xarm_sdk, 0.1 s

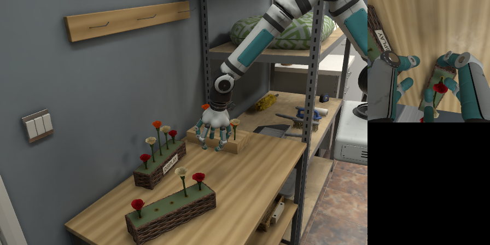R 577 173 219, 22 -4 -97, -39 91 -12, 61, tips 0 -38 146, 36 -12 147, 23 31 147, -23 31 147, -37 -12 147. Base. Camera 144 1067 744, 48 -78 -40, -87 -49 -8
arm.set_servo_cartesian([576.6, 172.9, 219.4, -172.8, 10.8, -155.8])
arm.set_gripper_position(328)
arm.move_thumb(0.0, -38.3, 146.1)
arm.move_index(36.3, -11.6, 146.9)
arm.move_middle(22.7, 31.2, 146.9)
arm.move_ring(-22.6, 31.3, 146.8)
arm.move_little(-36.9, -11.9, 146.9)
base.move(0.0, 0.0, 0.0)

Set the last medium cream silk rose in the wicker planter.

arm.set_servo_cartesian([570.5, 118.8, 216.4, -172.9, 9.4, -152.3])
arm.set_gripper_position(326)
arm.move_thumb(0.0, -38.4, 146.1)
arm.move_index(36.0, -11.9, 146.8)
arm.move_middle(22.8, 31.1, 147.1)
arm.move_ring(-23.1, 30.9, 146.7)
arm.move_little(-37.5, -12.4, 146.9)
base.move(0.0, 0.2, 0.0)
